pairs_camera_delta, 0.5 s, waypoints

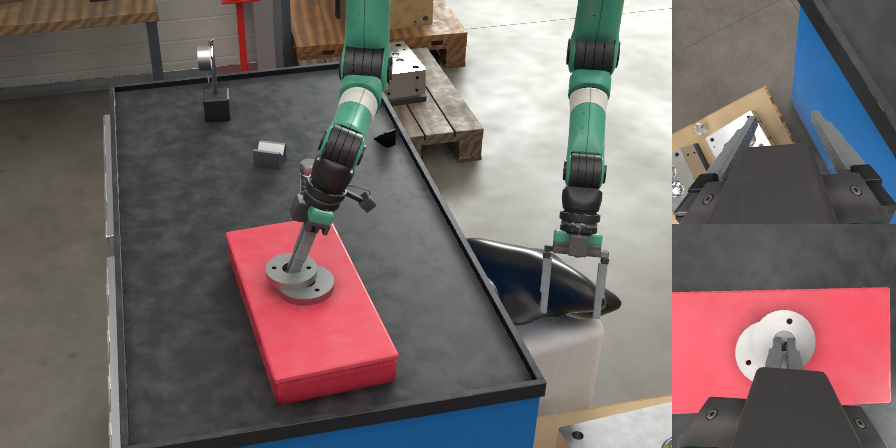R -72 74 1691, -34 81 48, -15 -55 82, 7. L 415 150 1723, -8 99 10, -98 -9 17, 80. Base. Camera 1099, -2 -83 -56

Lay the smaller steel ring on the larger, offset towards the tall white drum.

R: position x=+1 y=-4 z=-3 rotation rx=+0.5 ry=-0.2 rz=+0.0 grip=-5 | L: position x=+0 y=+0 z=+0 | base forward=+0 left=+0 turn_left=+0.0
